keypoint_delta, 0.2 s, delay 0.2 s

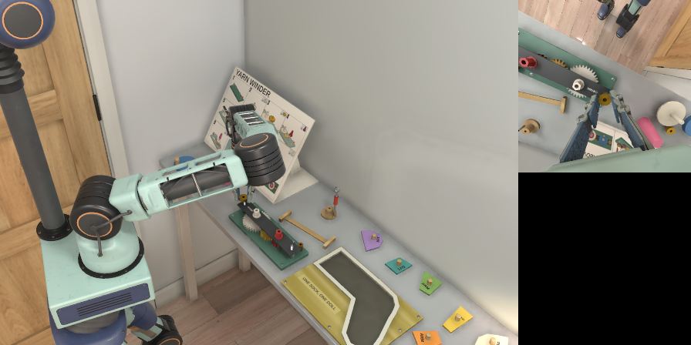R -46 1090 1228, -1 100 1, -98 -1 21, 26. Base. Camera 1176, 0 63 77, 100 0 0

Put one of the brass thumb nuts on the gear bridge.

R504500498492500501508500498 B500500500
